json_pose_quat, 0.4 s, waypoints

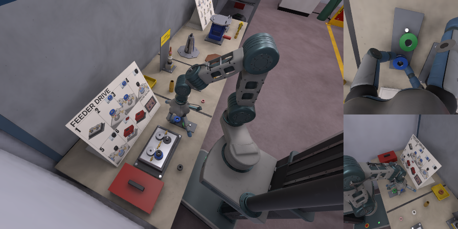R 418 -10 806, 0 0 -100, 41 91 0, 36, tips 0 -28 157, 124 0 138, 0 27 158, -124 0 138. Base. Camera 209 423 1529, 28 -50 -82, -81 -59 7
{"arm": {"position": [0.418, -0.010, 0.806], "rotation": [0.001, 0.210, 0.978, 0.000], "gripper": 0.036, "thumb": [0.000, -0.028, 0.157], "index": [0.124, 0.000, 0.138], "middle": [0.000, 0.027, 0.158], "ring": [-0.124, 0.000, 0.138]}, "base": [0.000, 0.000, 0.000]}

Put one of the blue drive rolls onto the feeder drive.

{"arm": {"position": [0.418, -0.010, 0.816], "rotation": [0.002, 0.210, 0.978, 0.000], "gripper": 0.019, "thumb": [0.000, -0.008, 0.148], "index": [0.113, 0.000, 0.147], "middle": [0.000, -0.003, 0.141], "ring": [-0.113, 0.000, 0.147]}}
